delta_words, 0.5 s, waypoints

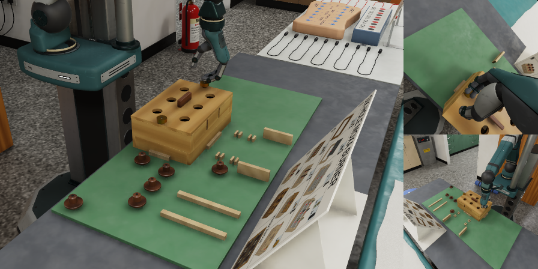R 13 513 1159, -55 80 24, 73 60 -32, 30, tips 15 25 124, 24 70 125, 6 70 125. Base. Camera 664, 2 53 85, 100 -3 0

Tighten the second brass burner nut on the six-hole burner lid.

R right 1 down 1 near 16 ccw 68 open 1i500500500m500500501 B500500500
